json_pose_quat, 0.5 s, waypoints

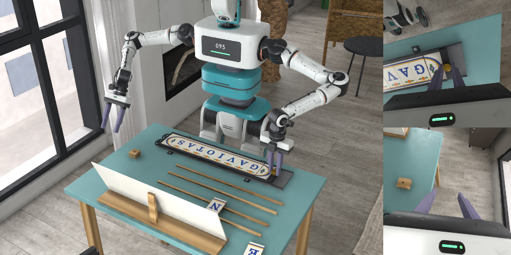R 517 -401 79, 56 -1 -83, 0 -100 1, 70. L 387 394 39, 0 0 -100, 10 99 0, 24. Base. Camera 1783 928 1168, -71 -48 -52, -54 84 -4
{"right": {"position": [0.517, -0.401, 0.079], "rotation": [0.004, 0.957, 0.000, 0.290], "gripper": 0.070}, "left": {"position": [0.387, 0.394, 0.039], "rotation": [0.000, 0.050, 0.999, 0.001], "gripper": 0.024}, "base": [0.000, 0.000, 0.000]}

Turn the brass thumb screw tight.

{"left": {"position": [0.387, 0.394, 0.040], "rotation": [-0.003, -0.271, 0.963, 0.000], "gripper": 0.039}}
